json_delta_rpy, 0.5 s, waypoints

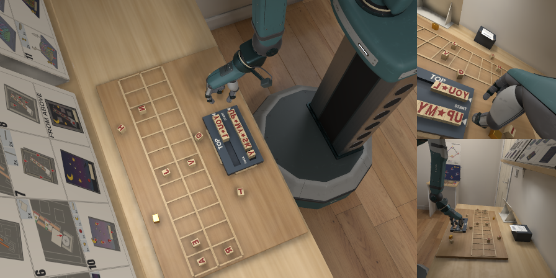R 468 -10 78, 5 16 -99, 96 -29 0, 20, tips 15 22 125, 15 71 126, 6 43 74. Base. Camera 753 526 1206, -17 -35 -92, -92 38 2

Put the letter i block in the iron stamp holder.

{"arm": {"position": {"x": -26.8, "y": -110.5, "z": -15.7}, "rotation": {"roll": 2.7, "pitch": -0.9, "yaw": -19.8}, "thumb": {"thumb_x": 0.6, "thumb_y": 0.2, "thumb_z": 0.0}, "index": {"index_x": -0.1, "index_y": 0.1, "index_z": 0.0}, "middle": {"middle_x": -0.1, "middle_y": 0.2, "middle_z": -0.6}}}
